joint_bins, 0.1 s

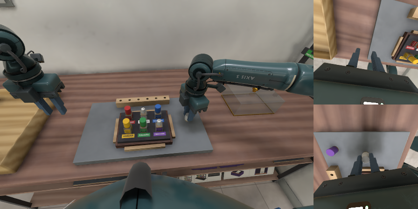R joints 85 43 -93 106 -95 85 -39, 442 -167 67, 0 1 -100, -98 -22 0, 21. L joints 94 61 -86 110 -86 96 -134, 430 278 160, 1 0 -100, -6 -100 0, 34. Torso joints 348. Base. Camera 110 -8 478, 70 -7 -71, -10 -99 0

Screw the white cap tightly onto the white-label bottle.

134 127 132 129 134 134 91 0 128 128 128 128 128 128 128 79 128 128 128 128
